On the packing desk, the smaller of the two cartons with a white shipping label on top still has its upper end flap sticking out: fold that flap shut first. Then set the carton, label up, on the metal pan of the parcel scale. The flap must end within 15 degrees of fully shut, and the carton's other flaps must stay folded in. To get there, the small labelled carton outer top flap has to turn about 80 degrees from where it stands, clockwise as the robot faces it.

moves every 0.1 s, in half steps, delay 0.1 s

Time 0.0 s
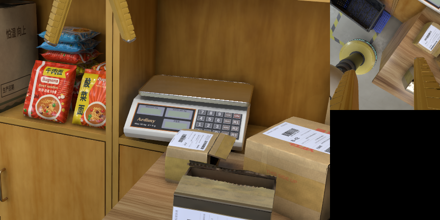C519 R468540459500600500591500542111e401419398

hold
R505502503502502502500
R513504506506506501500
R529508511513512504500
R540514517519518504500
R549516521523520506500
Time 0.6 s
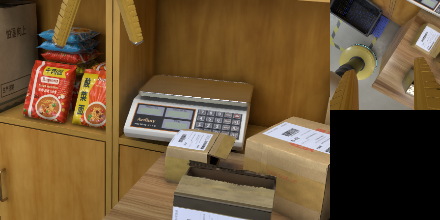C519 R472542461498600507593499536111e403419400

R551516521525522505500
R553516522525522505500
R551516523525522505500
R551516523525522503500
R551514521525522503500
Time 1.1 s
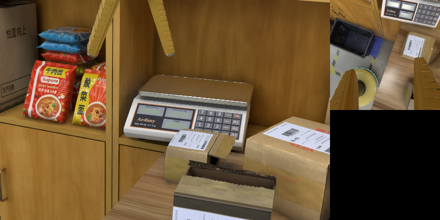C519 R487546467497595531599498515111e415421404

R551514521527522501500
R551516521527522501500
R551516521524522499500
R553516522524522499500
R553514522526524497500
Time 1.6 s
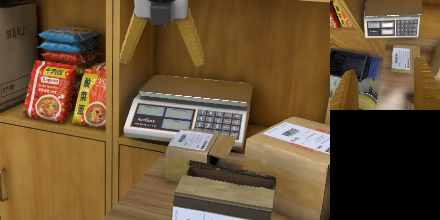C519 R499550472503586551600498496111e427425407

R553514520526524497500
R550514519524522497500
R546514518522518496500
R535510514518514497500
R520506508512510498500
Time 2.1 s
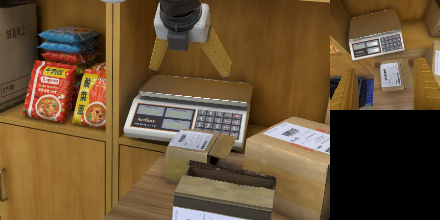C519 R514555478518571568597500475111e439432409

R509502504506506499500
R505500503
hold
hold
hold
R500506500
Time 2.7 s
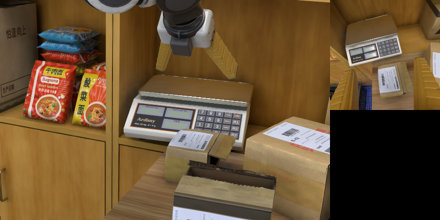C519 R516555479521568570596500471111e442434410

R500516500e500516500
R500530500e496530499
R498542500e500540500
R500548500e507544503
R500544500e502542502
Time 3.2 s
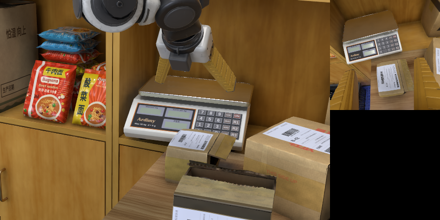C519 R516563479521568570596500471111e443440410

R500542500e500540500
R500536500e500536500
R500536500e498536500
R500536500e496536499
R500534500e498536498
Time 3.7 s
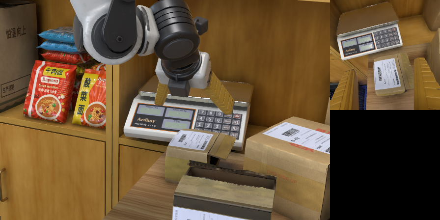C519 R516574479521568570596500471111e444451411

R500540500e498540500
R500540500e498540500
R500532500e496534499
R500520500e489526496
hold
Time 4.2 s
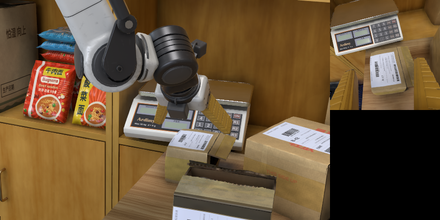C519 R516583479521568570596500471111e444461411

hold
hold
hold
hold
R503512506
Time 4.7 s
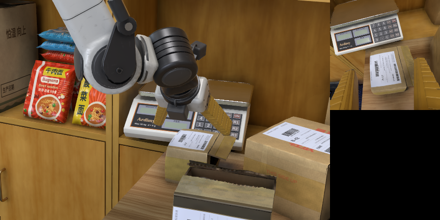C519 R516584479521568570596500471111e442463410

R506526511
R507540515
R507548513500502500500
R506548511
R504544509
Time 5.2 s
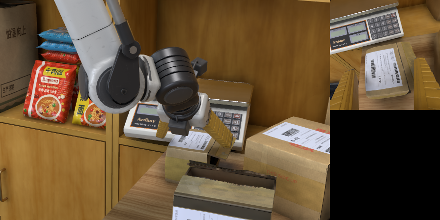C519 R518593482522568570595500470111e449468414

R499534506
R497524505
R498512502
hold
hold
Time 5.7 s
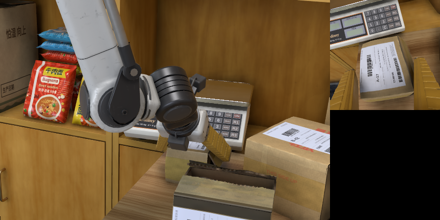C519 R518600483522568570595500470111e455474417

R500500500500500500478
hold
hold
hold
hold
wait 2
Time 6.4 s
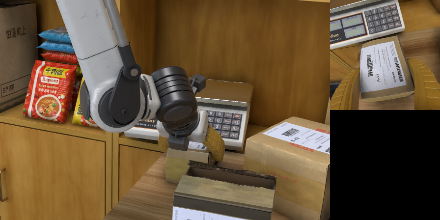C519 R518600483522568570595500470088e455474417

hold
R500500500498500500496
hold
hold
hold
R501484508
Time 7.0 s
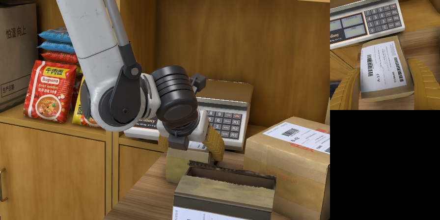C519 R518600483522568570595500470088e454474417

R503464518
R504438532500498500500
R504420544
R502416555504496497500
R499420561504492497500
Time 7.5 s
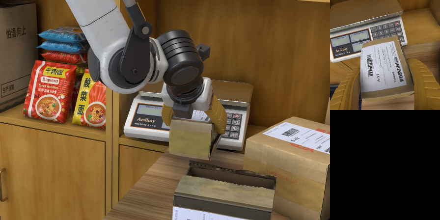C519 R519585491520569569596500472088e446467416

R499428561504492499500
R499436557504494499500
R500454541502494500500
R501472524502496500500
R500486512
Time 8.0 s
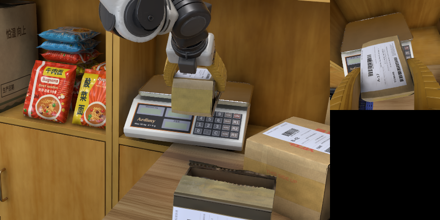C519 R519569505516569571598500478088e436461416

hold
hold
hold
hold
R502500512
R504502530
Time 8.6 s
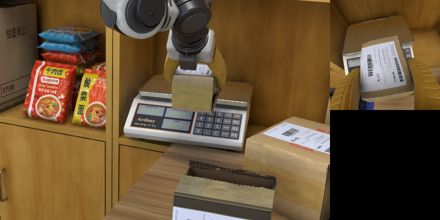C519 R519568506516568571598500478088e436461417

R505502556
R506502576
R509502588
R509502590
R507502590
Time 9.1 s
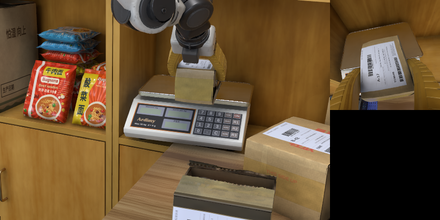C519 R521568525516569571598500478088e439465424

R507502590
R507502578
R506500566
R503500548
R502502532
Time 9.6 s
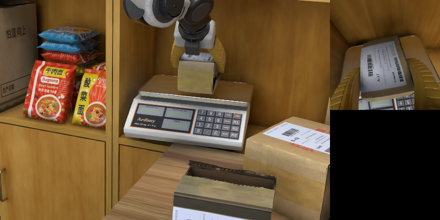C519 R523569546516569571598500478088e442473435

R502502522
R503506518
R503510516
R501512514
R502512512
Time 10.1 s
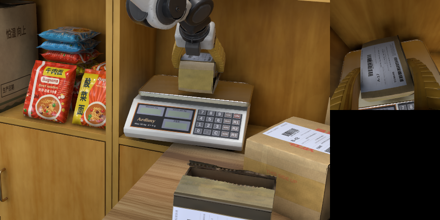C519 R524571552516568571598500478088e444477439

R501512508
R500508502
hold
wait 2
R500502500500500500519
hold
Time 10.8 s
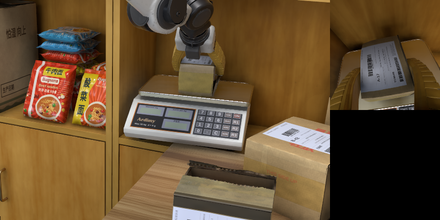C519 R524573553516568571598500478088e445479440

hold
hold
hold
hold
R499494492
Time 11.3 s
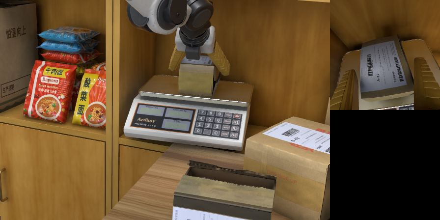C519 R524573553516568571598500478111e445479441

R496484476
R489474455
R486468439
R484464428
R482460416
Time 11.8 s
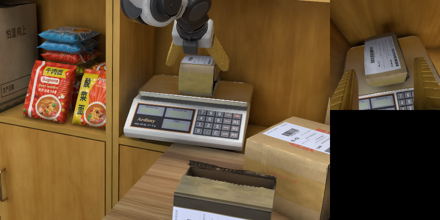C519 R522567543516568572598500478111e442473435

R481460412
R482464416
R485472432
R489480451
R496490476
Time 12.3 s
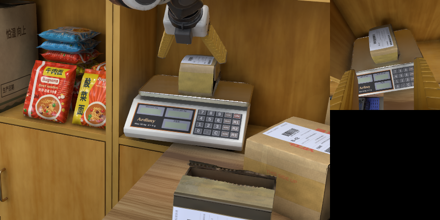C519 R517558522516568572598500478111e432460420

R500498492
hold
hold
hold
hold
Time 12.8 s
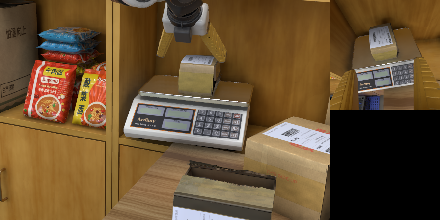C519 R516557519516568571598500478111e431459418

hold
hold
hold
hold
hold
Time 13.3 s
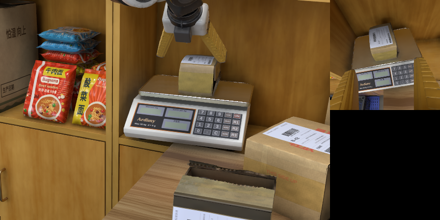C519 R516557519516568571598500478111e431459418

done
